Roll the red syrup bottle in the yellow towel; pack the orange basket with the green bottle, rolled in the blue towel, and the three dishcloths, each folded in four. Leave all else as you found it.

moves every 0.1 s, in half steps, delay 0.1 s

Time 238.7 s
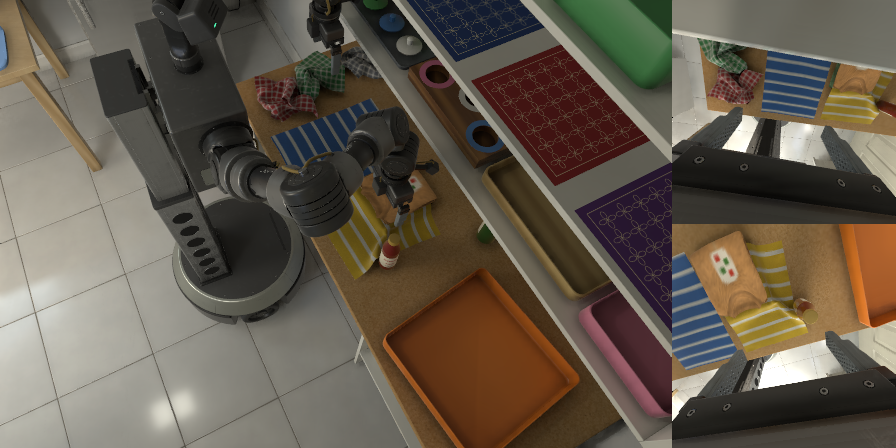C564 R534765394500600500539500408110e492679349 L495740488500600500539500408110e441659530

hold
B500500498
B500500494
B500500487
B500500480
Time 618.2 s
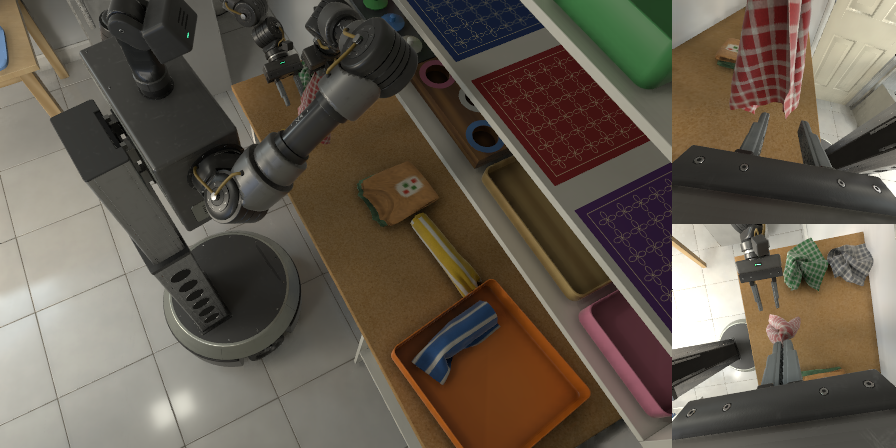C564 R492745480488594532587494549002e517653402 L474796496539547421411499455041e391734568

hold
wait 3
L501502496500500500497
L503502490500500500495
L506502482
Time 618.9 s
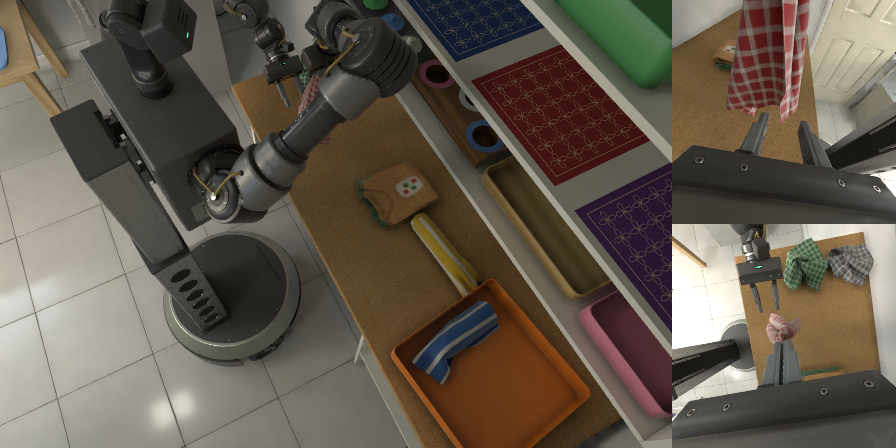C564 R492745480488594532587494549002e517653402 L474796495539547421410499456038e391734567

L510502477501500498497
L512504474
L512504471
L510502473
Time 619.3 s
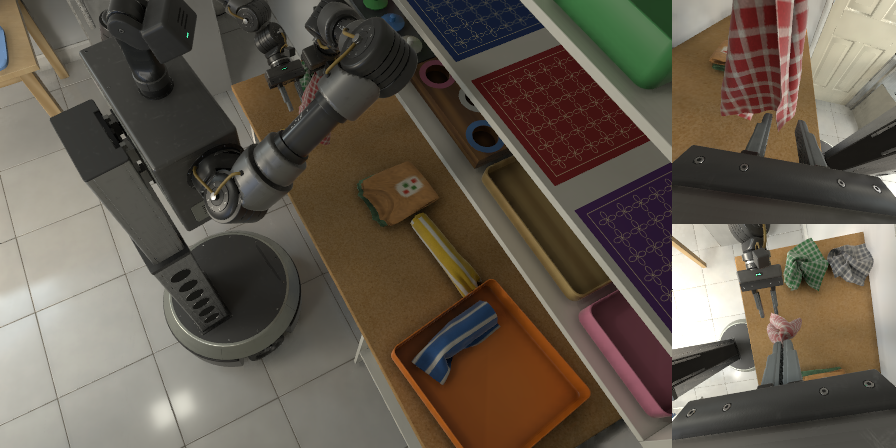C564 R492745480488594532587494549002e517653402 L476797491539547421410500456033e394736567

L509502474500500500497
L508502479
L505502486
L503502492
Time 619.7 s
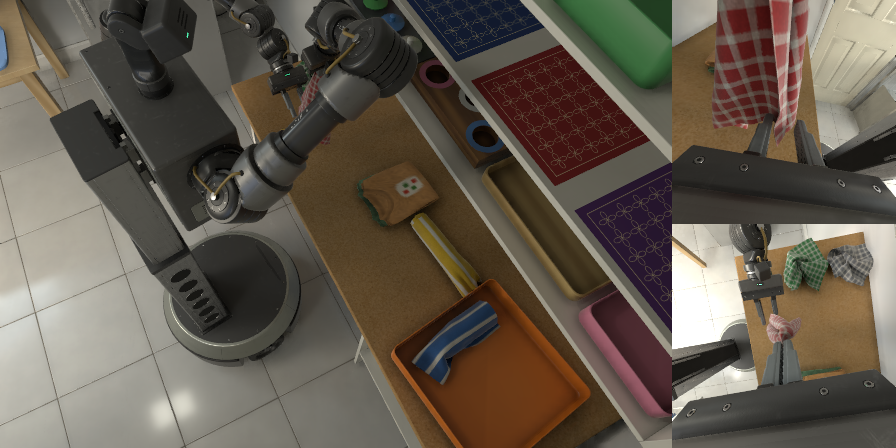C564 R492745480488594532587494549002e517653402 L478797486539547421410500456030e397738565

hold
hold
L500498500500500500470
hold
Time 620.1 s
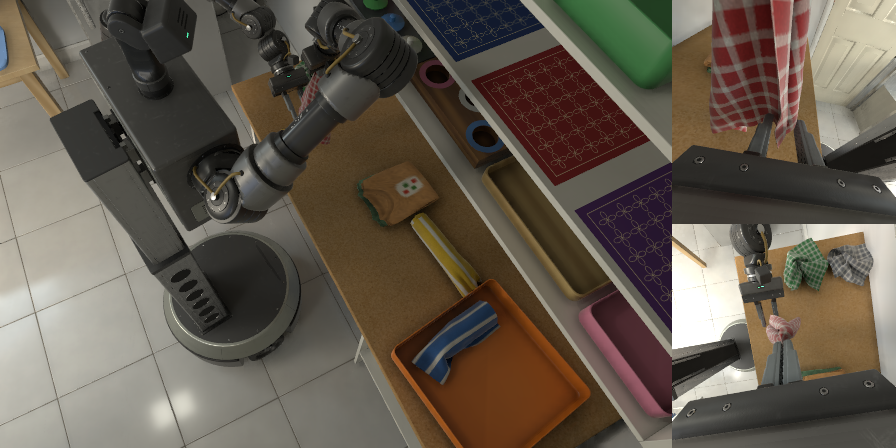C564 R492745480488594532587494549002e517653402 L478798485539547421410500456030e398738565

hold
hold
hold
hold
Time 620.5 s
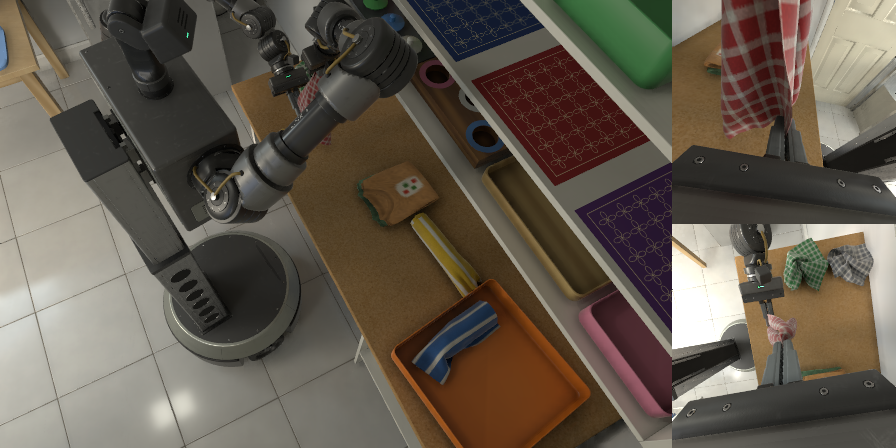C564 R492745480488594532587494549002e517653402 L478798485539547421410500456002e398738565

hold
hold
hold
hold
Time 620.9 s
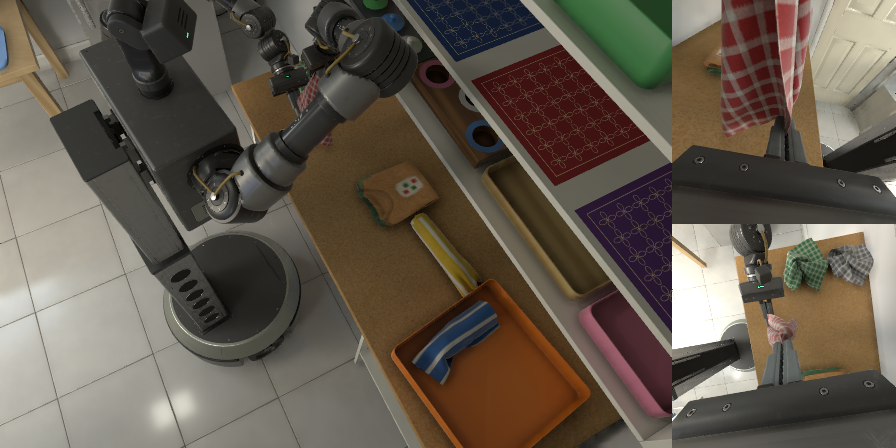C564 R492745480488594532587494549002e517653402 L478798485539547421410500456002e398738565

hold
hold
hold
hold
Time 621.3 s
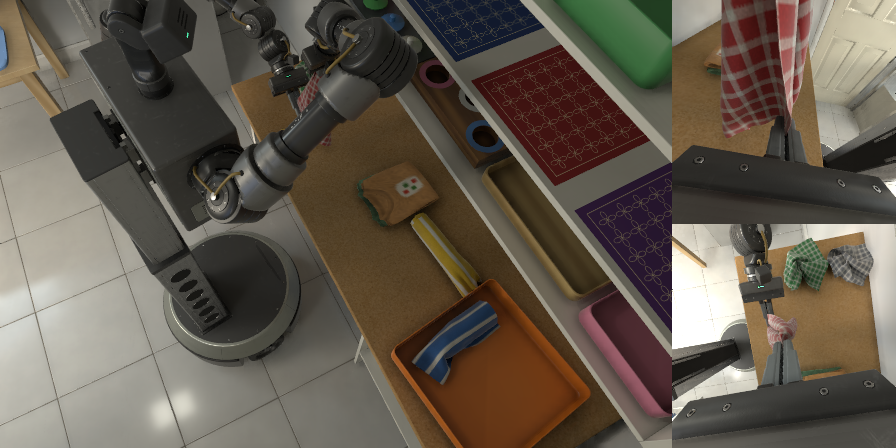C564 R492745480488594532587494549002e517653402 L478798485539547421410500456002e398738565

hold
hold
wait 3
R499500494 L496496505503500502500
R500502487499500502500 L493490512508498503500
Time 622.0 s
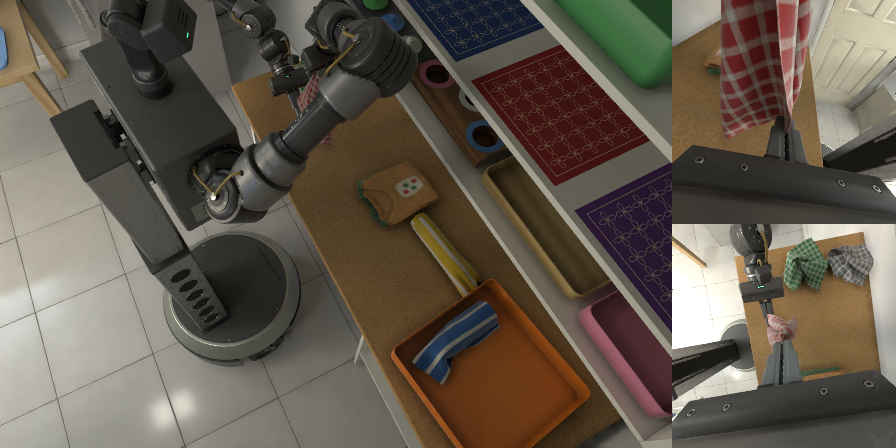C564 R492745480488594532587494549002e517653402 L478798485539547421410500456002e398738565

R498504479 L490482520511498506500e494462511
R498506473499500502500 L488476526514498508500
R498508469499500502500 L486470529518498509500
R498512463 L483466530520498510500
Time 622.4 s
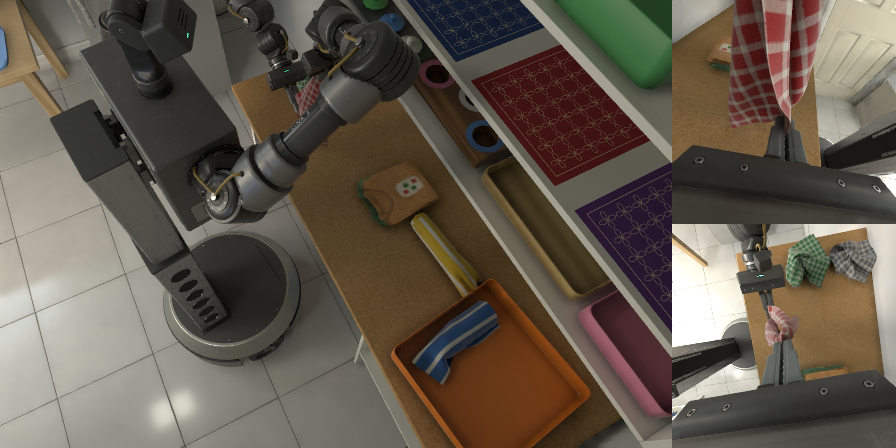C564 R492746476487594532587495549002e518653399 L476795489538553425411500455002e397732567

R498514463496500502500e507498480 L481466528522498511500
R495514464e506498482 L482466527522498511500
R495516464e508500483 L483466520522498511500
R495518464499500502500e510504483 L484466515522498511500
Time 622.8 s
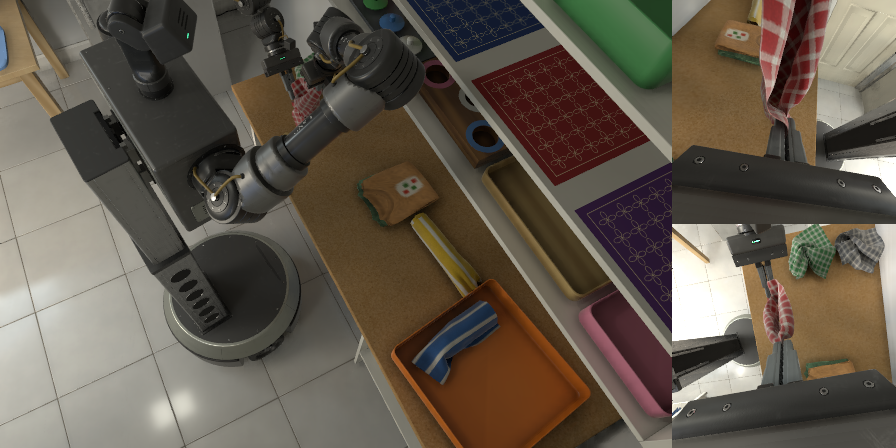C564 R491748468486594530587497549002e521653394 L472787495535568435412500453002e396719569

R496518465498500503500 L484466511522498511500
R494520465 L485466506520500513500
R492522467 L483466502520500513500
R492524467497500500500 L480466500520498513500
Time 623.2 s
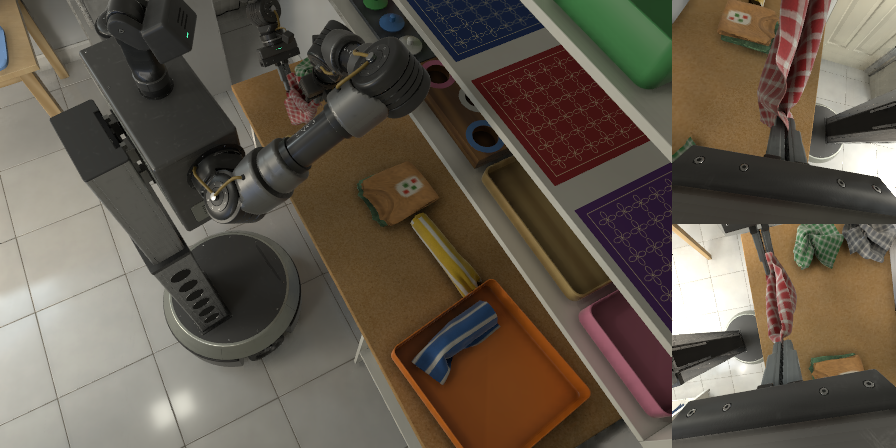C564 R490752462485594529587499549002e522654392 L470781497530578445412500452002e398711569

R491526466 L477466500522498511500
R489528464 L473464500522498511500
R488530466 L472466497519498512500
R490532467499498502500 L471466496519498512500
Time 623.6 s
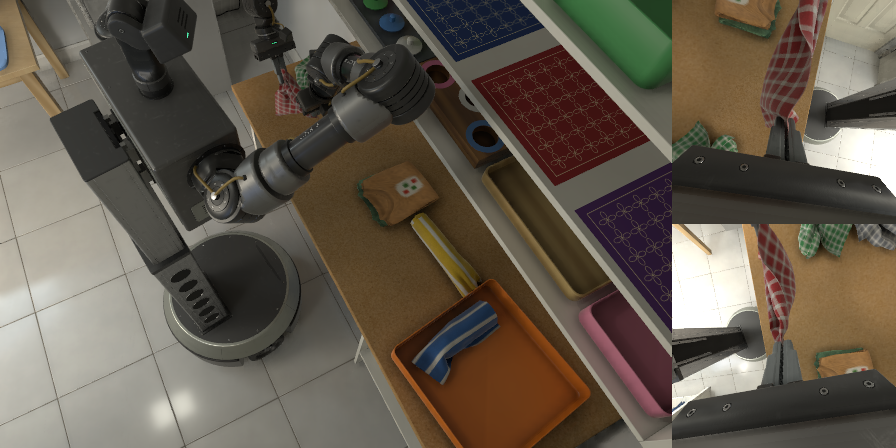C564 R488757455485595528587499549002e525656390 L465774497524587457413500451002e402700566

R490530470 L472470497519500512500
R492528474497500500500 L474474498517500510500
R491522478 L480480497514498508500
R494516485 L484484498511498506500
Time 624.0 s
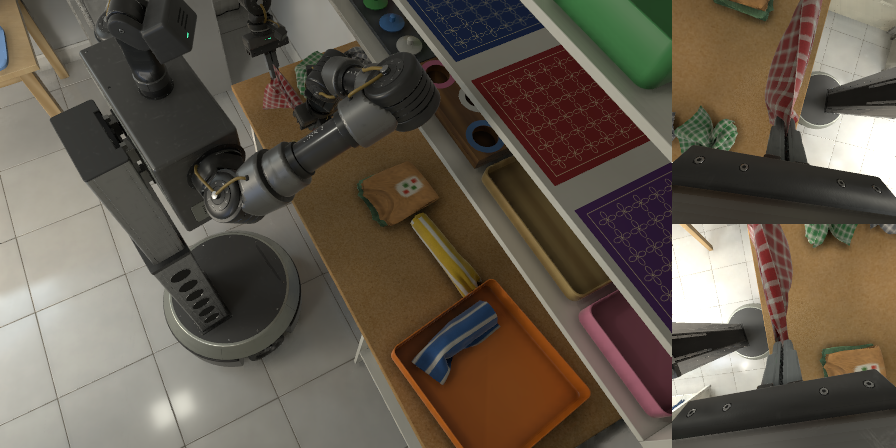C564 R486764449484595527587500550002e528660391 L459767496517594470413500450002e407688562

R496508492 L490490500
L496496499
hold
hold
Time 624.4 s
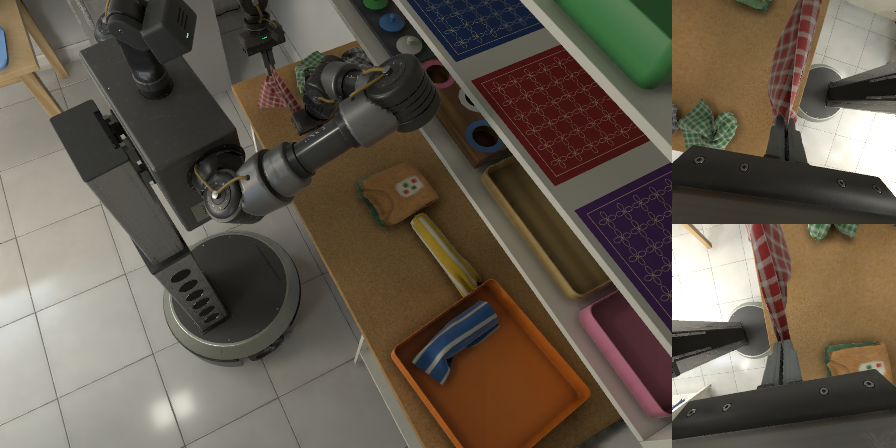C564 R486765447484595527587500550002e528661391 L457766496516595473414500450002e408686561

hold
hold
R500500497
hold
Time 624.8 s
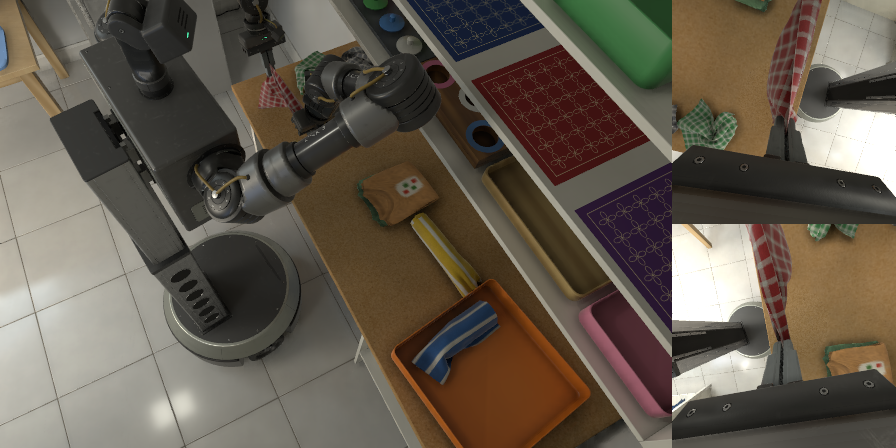C564 R486765447484595527587500550002e528661391 L457766496516595473414500450002e408686561

hold
R500500500
hold
L499500502500500500538
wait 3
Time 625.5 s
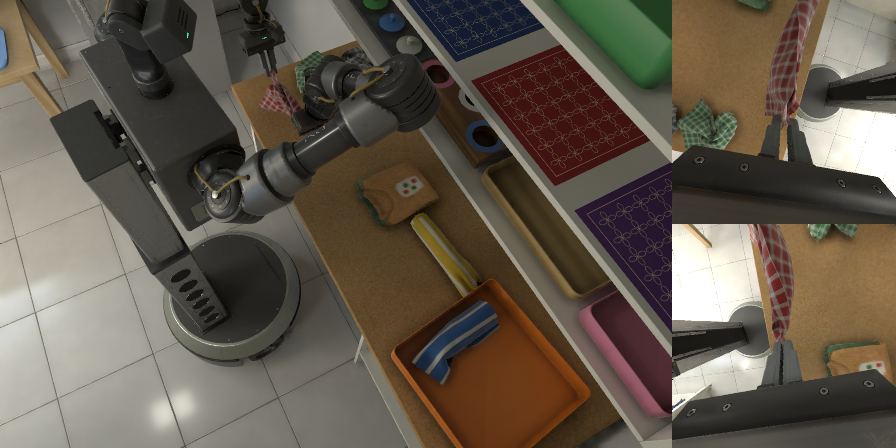C564 R486766447484595527587500550002e528661391 L457766496516595473414500450018e408686561

hold
hold
hold
hold
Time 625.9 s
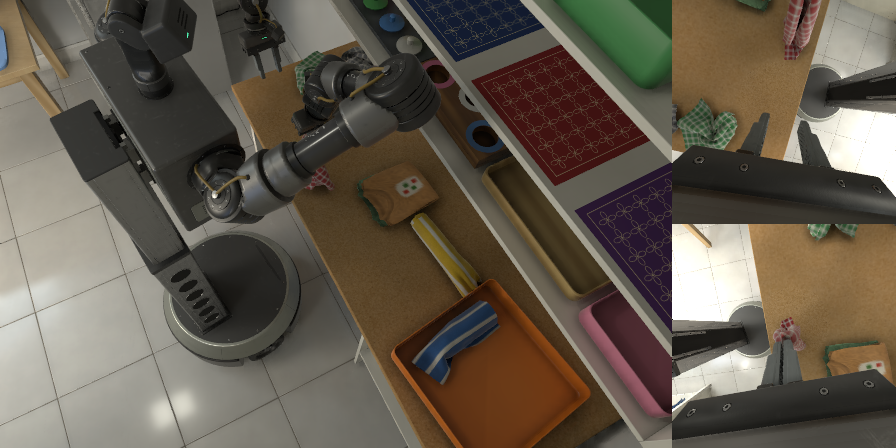C564 R486765447484595527587500550002e528661391 L457766496516595473414500450040e408686561

hold
hold
hold
hold
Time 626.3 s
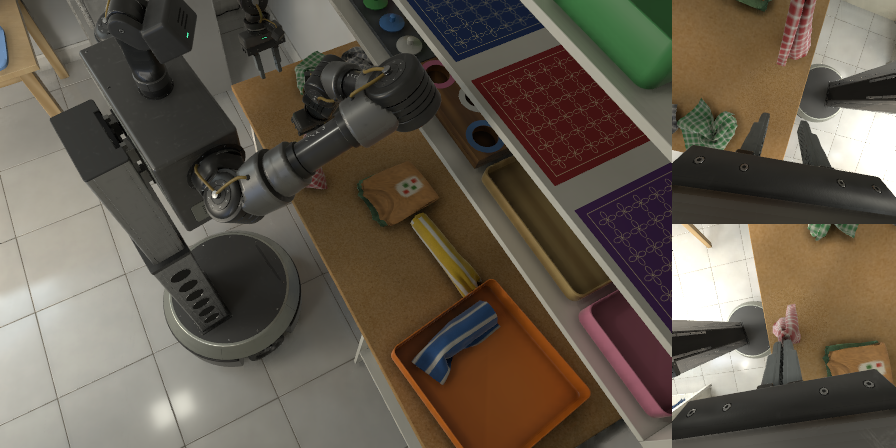C564 R486765447484595527587500550002e528661391 L457766496516595473414500450040e408686561

hold
hold
hold
hold
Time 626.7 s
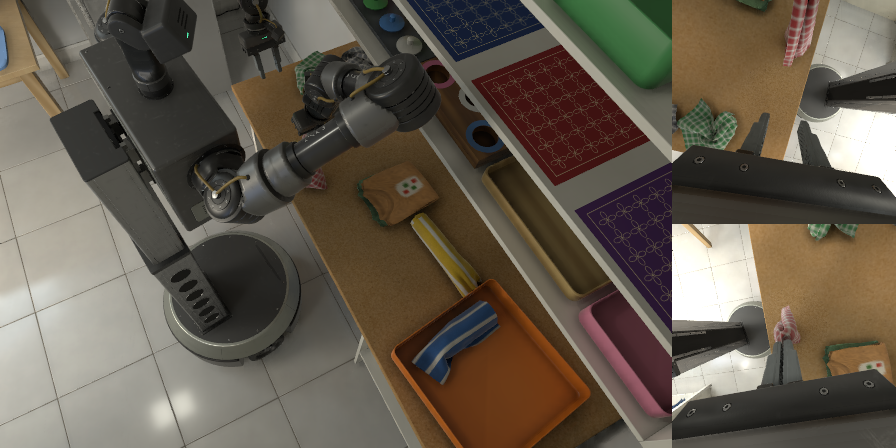C564 R486765447484595527587500550002e528661391 L457766496516595473414500450040e408686561

R500496503500498500500 L499498502498500499500
R502492507 L497494508494502498500
R505488514500498500500e493490500 L495492514491502496500
R506486519500496500500e492488501 L494492518488502493503
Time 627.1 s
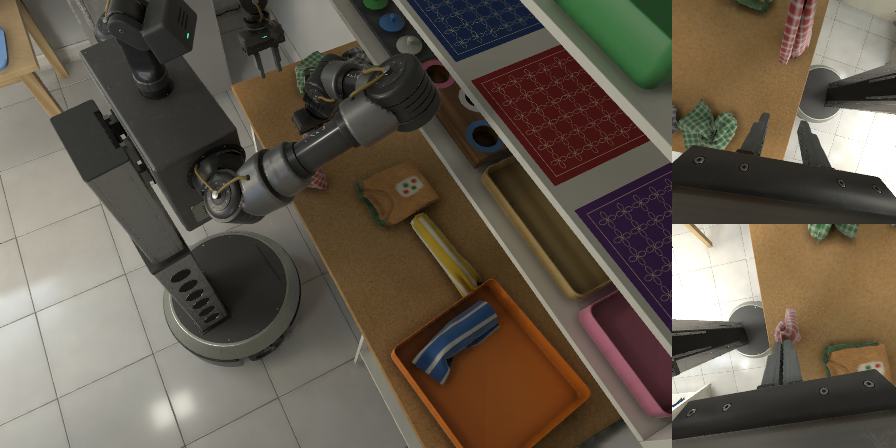C564 R486765448484595527586500550002e528661391 L457765497516595472413500450040e406687562

R506482522501494498500 L493494522484502491500
R506480525501494498500 L495494524483502490500
R506478525 L495496524483502490500
R508480526500496500500 L497496520482504491500
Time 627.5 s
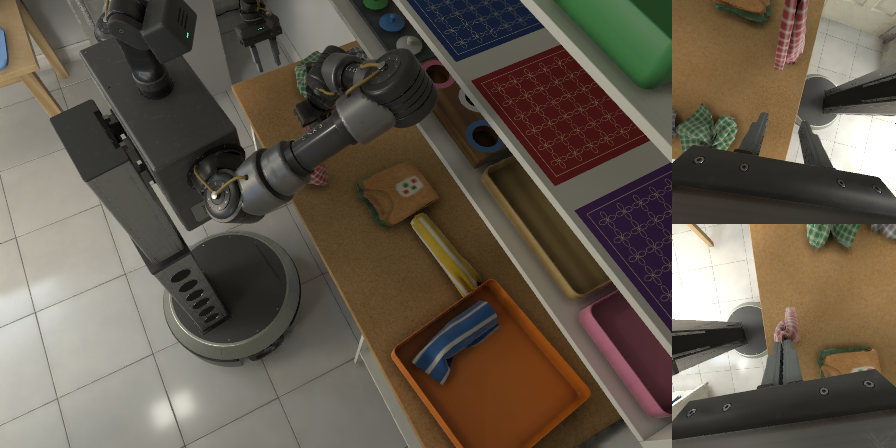C564 R487761453484595526584499554002e526658391 L456764502522589461413500451043e391694567

R508480526501494498500 L500500520482504491500e446528512
R508480526501494498500 L502504521482504491500e450528510
R507480528501494498500 L503512522482504491500e456532509
R505480526 L506520522482502491500
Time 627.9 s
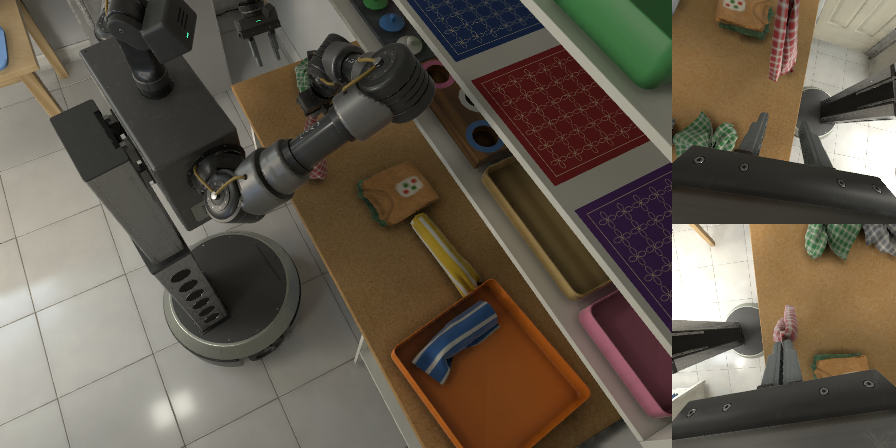C564 R489757457484595526583499556002e525657392 L456764505525583451411500454043e383698569

R505480526501494498500 L510530523482502491500
R505482526501494498500 L515536524482504491500
R504484528500494500500 L518540523482504491500
R504484528498494499500 L519544522482502491500
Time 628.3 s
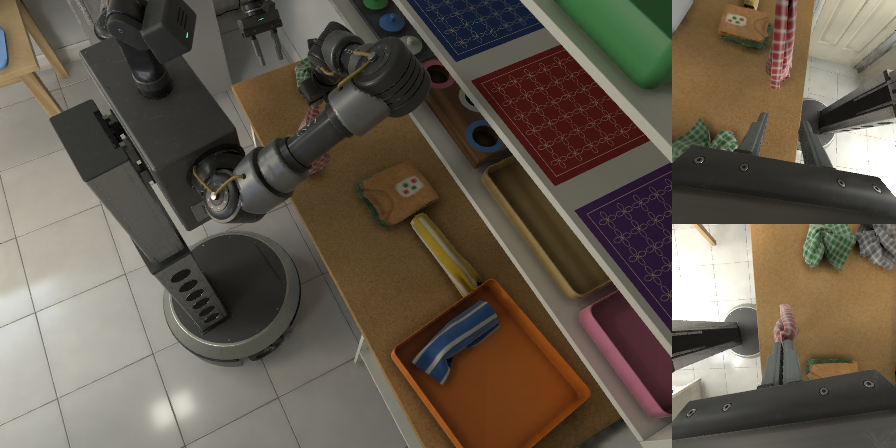C564 R490753463484595526580497560002e522655395 L458770511529573438410499457043e378708570

R506482529498492499500 L518546519482502491500
R504482528500492497500 L520546517483502490500
R501484528500492497500 L520546513483504490500
R501484528500494497500 L522544507483504490500
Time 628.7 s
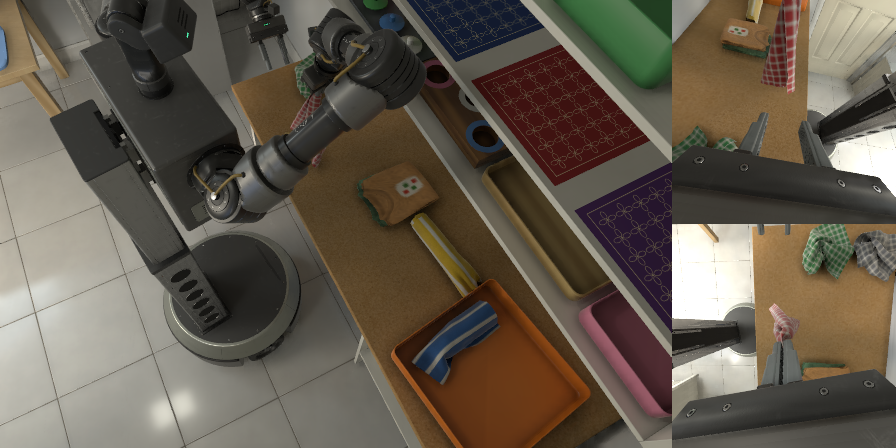C564 R491750469483595525577497563002e521654397 L461778514532564430409499458043e378714571

R504484528498494499500 L526542499483504492500
R504484528498494499500e483492520 L529542492485502494500
R502486527501494498500e483492520 L529542484486502495500
R502488524501494498500 L528536483489502494500
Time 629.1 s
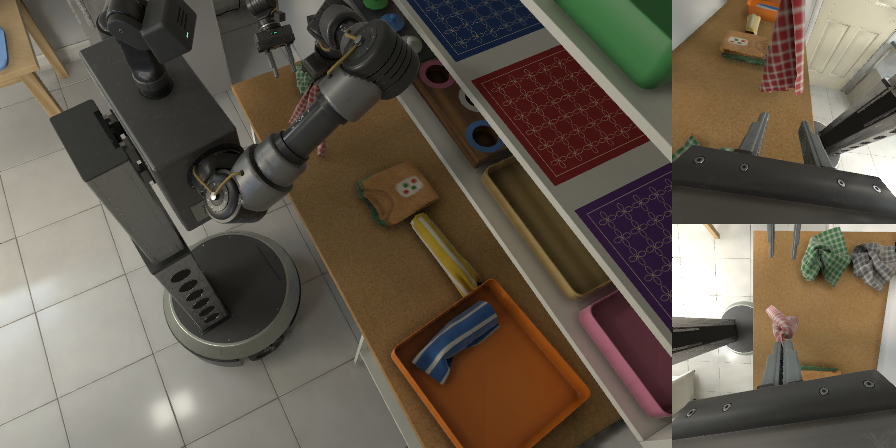C564 R491747474483596523574497567002e518653402 L467787514533554422408500461043e383722570

R501490518 L522528484492502497500
R500492513500496500500 L517522488494502498500
R500496507 L509512492
hold
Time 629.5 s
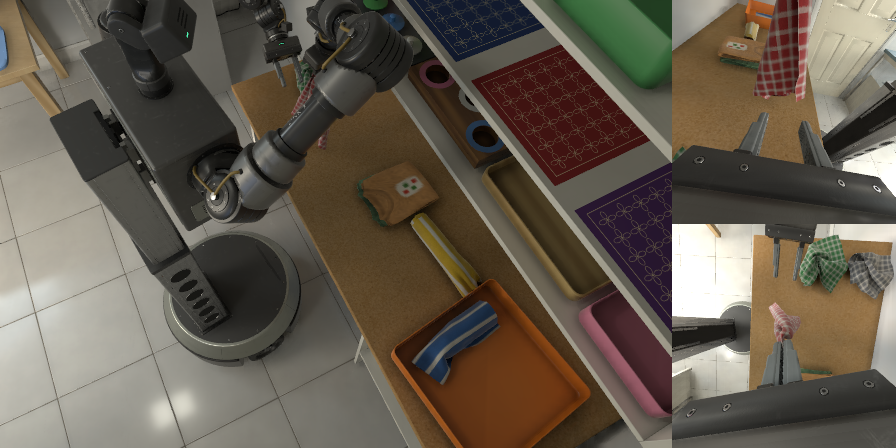C564 R491745478483596523572496569002e516652404 L471794511533548418407499463043e389728569

hold
hold
hold
hold
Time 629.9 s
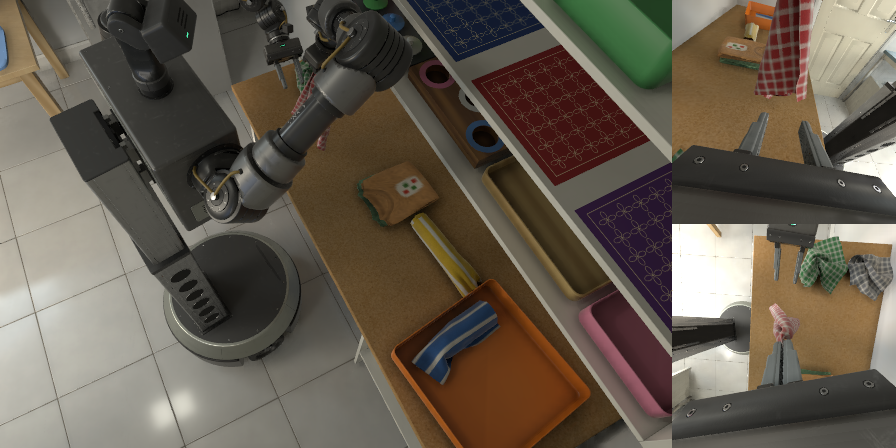C564 R491745479483596523572496569002e515652405 L471794511533547418407500463043e389729569

hold
hold
hold
hold
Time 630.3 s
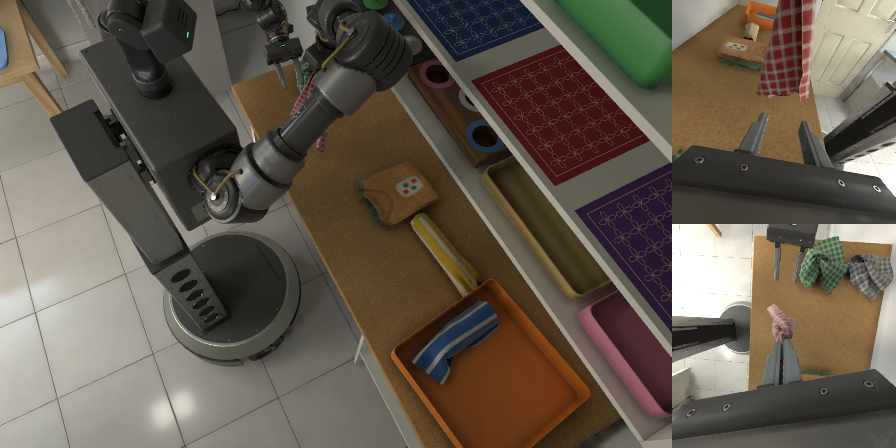C564 R491745479483596523572496569002e515652405 L472794511533547418407500463043e389729569

hold
hold
hold
hold
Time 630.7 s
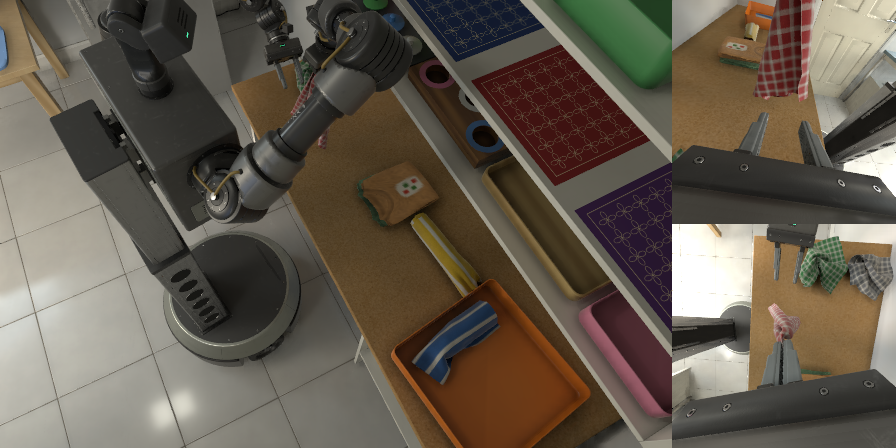C564 R491745479483596523572496569002e515652405 L472794511533547418407500463043e389729569

L500500500
hold
hold
hold
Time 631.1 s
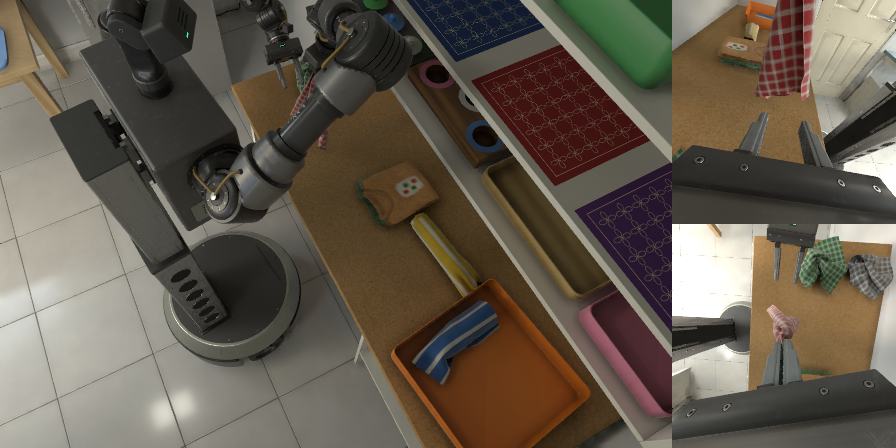C564 R491745479483596523572496569002e515652405 L472794511533547418407500463043e389729569

hold
hold
hold
hold
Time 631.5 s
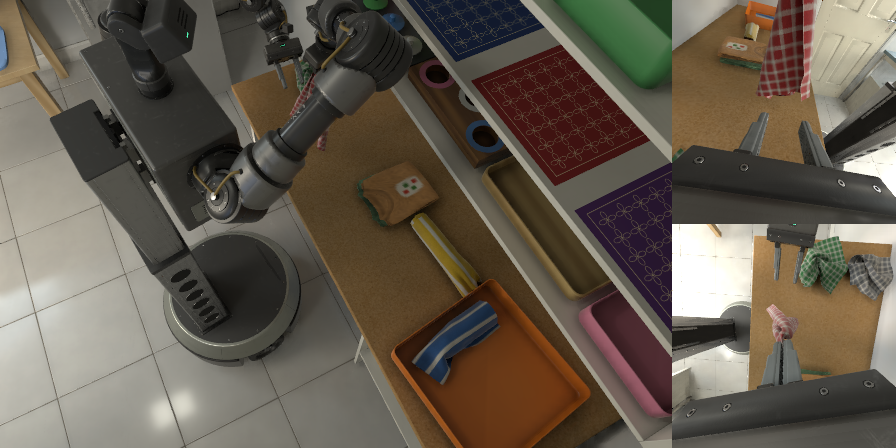C564 R491745479483596523572496569002e515652405 L472794511533547418407500463043e389729569

hold
hold
hold
hold
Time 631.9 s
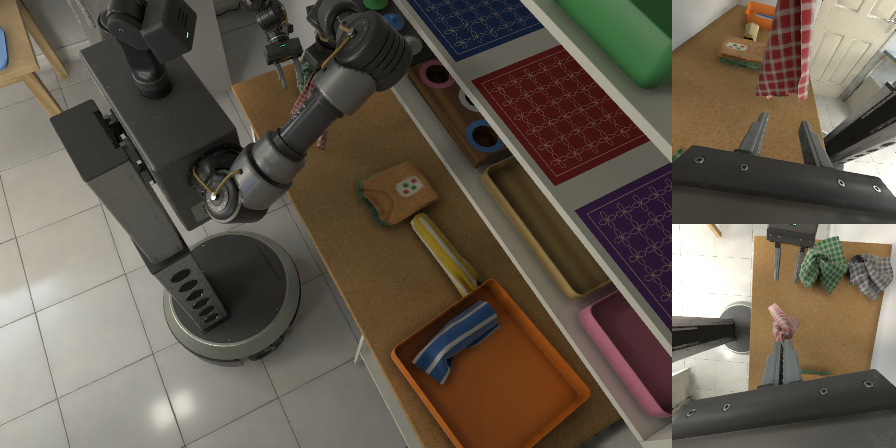C564 R491745479483596523572496569002e515652405 L472794511533547418407500463043e389729569

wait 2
R500500500498502499500 L498500499500496500500
R500500500498504499500 L500500497500494500500
R500500500500508500500 L498500496500490500500
R498500499500510500500 L498500493500488500497e483500502
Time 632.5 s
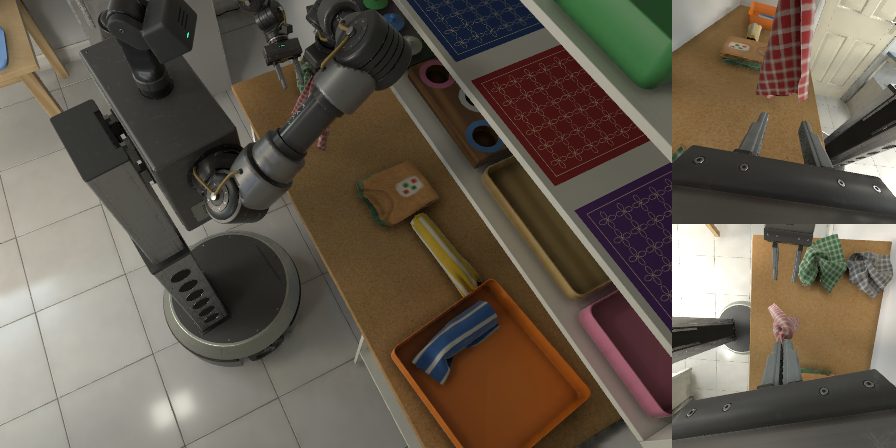C564 R492745479484596522573496568002e515652405 L472794511535547419408500460043e388729569

R501500498500512500500 L494500491500486500500
R501500498500514500500 L494500491501484498500
R501500498500516500500 L494502491500484500500
R500500500500516500500 L496500492498484499500
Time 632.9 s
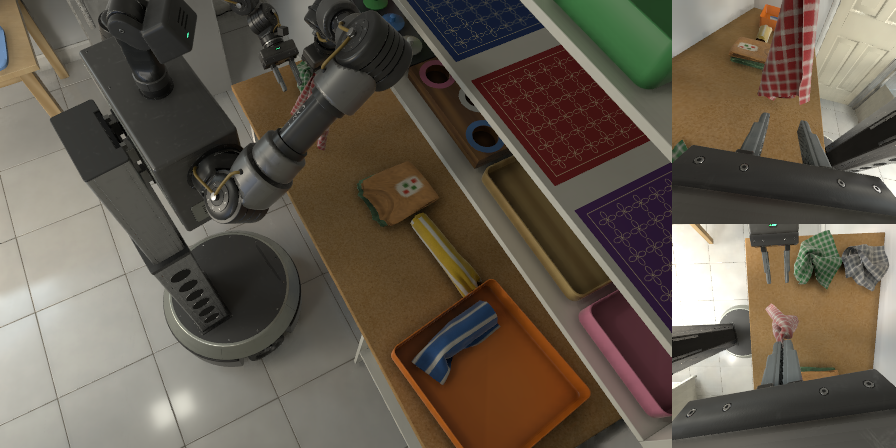C564 R492745479486596524580496560002e515652405 L471794509544547424413500450040e382730569

R500498500500516500500 L496500492498482499500
R500500500500514500500 L496500492500482500500
R500500500500514500500 L494500491500482500497
R500500500500514500500 L494500491500484500500
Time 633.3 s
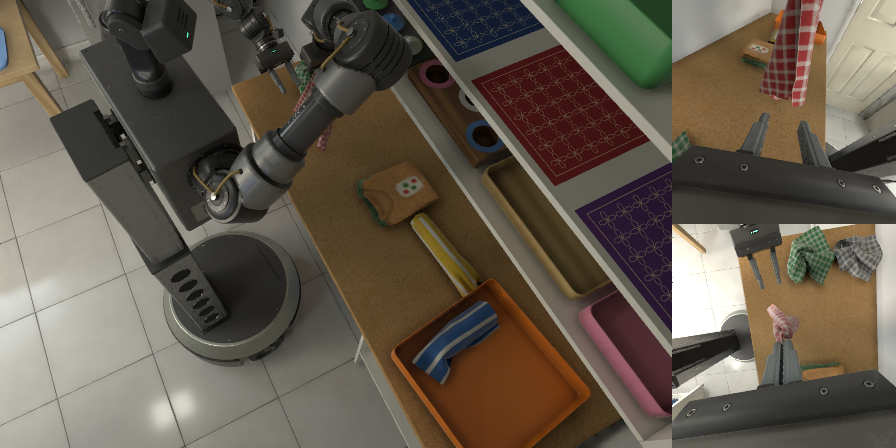C564 R492745479489596525585496552002e515652405 L470794508552547429419500441040e378732569

R501500498500516500500 L494502491500482500500
R500500500500516500500 L494502491500484500500
R500500500500516500500 L494500491500484500500
R500498500500514500500e490492503 L495500494500484500497
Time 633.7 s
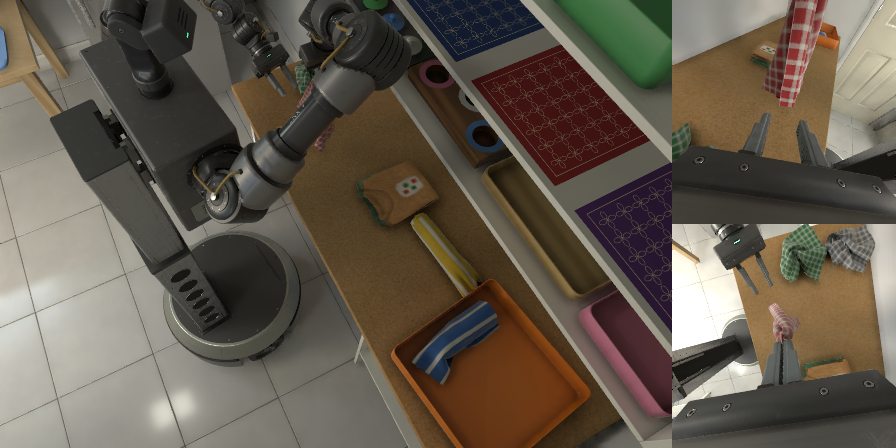C564 R492745479492596526591496542002e515652405 L469795506561547436428500431037e372734568

R501498498500514500500 L495500494501484498500
R501500498500512500500 L495500494500486500500
R500502500500510500500 L496500495500488500500
R500500500498506499500 L498500496500492500500
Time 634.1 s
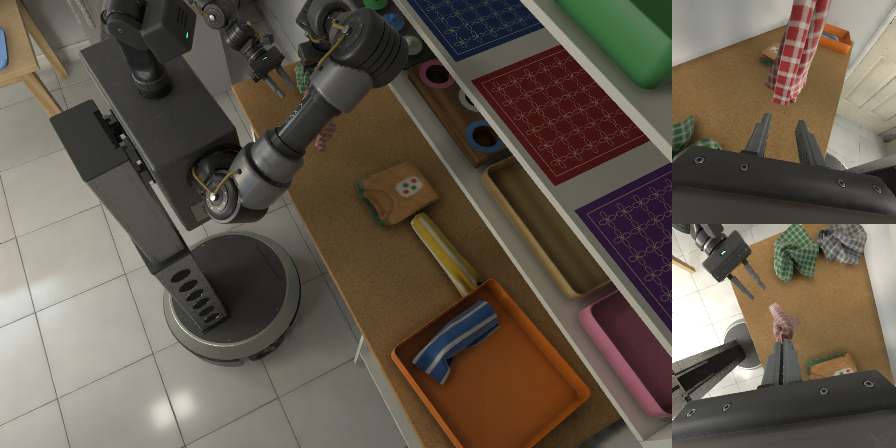C564 R492745479494596527594496535002e514651405 L468795505566547442434500425034e369735568

R500500500498504499500
hold
hold
hold
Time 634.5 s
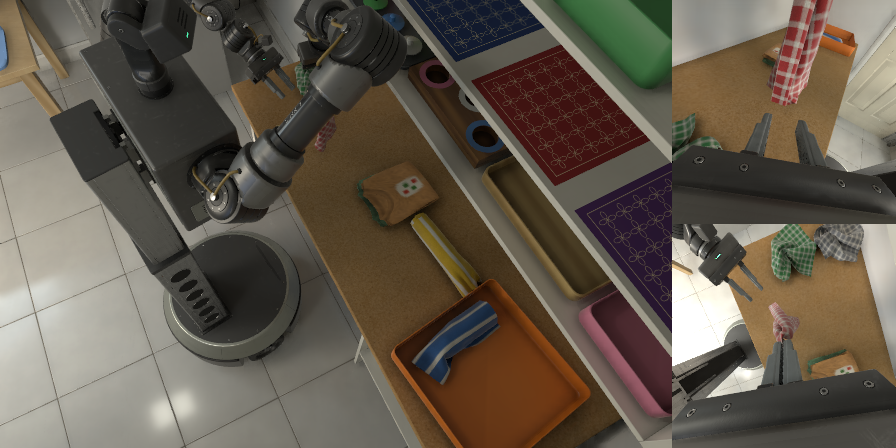C564 R492745479495596526595496532002e513651406 L468795504568547444436500423034e368735568

R501500498
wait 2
L504500498
L511500496500500500505
L520502493
L526504489500500500508
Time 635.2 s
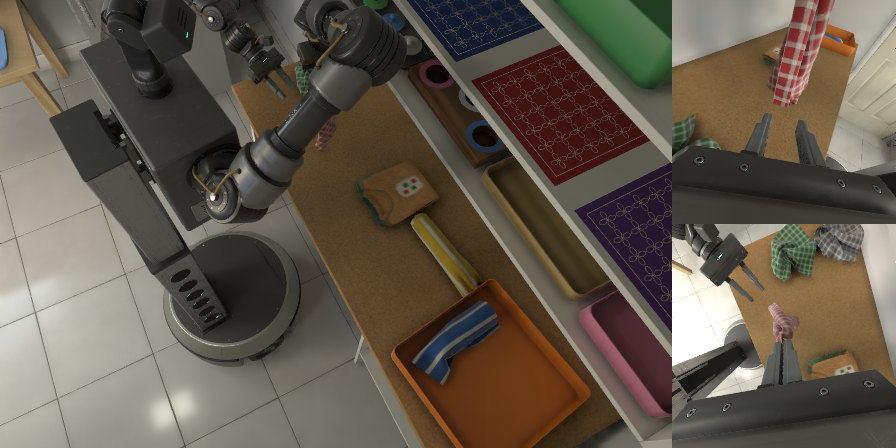C564 R492745479495596526595496532002e513651406 L469795504568547444436500423034e369736568

L528504486
L529506484
L530508483
L529510482
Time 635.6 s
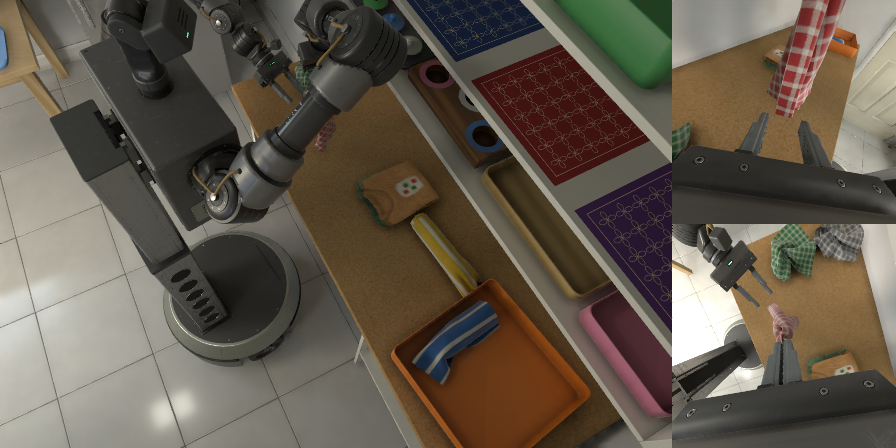C564 R492745479495596526595496532002e513651406 L475796501568547443436500423042e375738568

L524510481
L520512483500500500497e528512496
L515510484e525508496
L511508488e517506498
